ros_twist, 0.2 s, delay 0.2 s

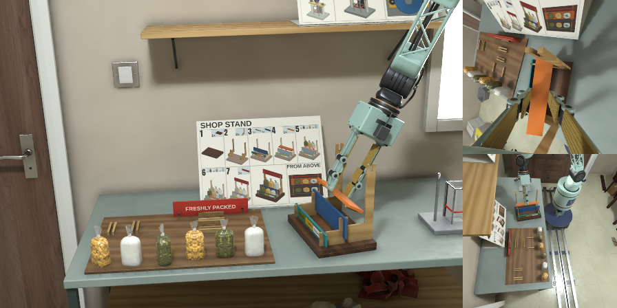R 119 -633 146, 47 -10 -87, -86 18 -49, 47. Base. Camera 1064 609 743, -41 -86 -31, -90 44 -3

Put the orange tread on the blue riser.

twist: {linear: {x: -0.015, y: 0.002, z: -0.054}, angular: {x: -0.07, y: 0.00, z: -0.02}}
gripper: {position: 0.043}
cmd_vel: {linear: {x: 0.000, y: 0.000}, angular: {z: 0.00}}
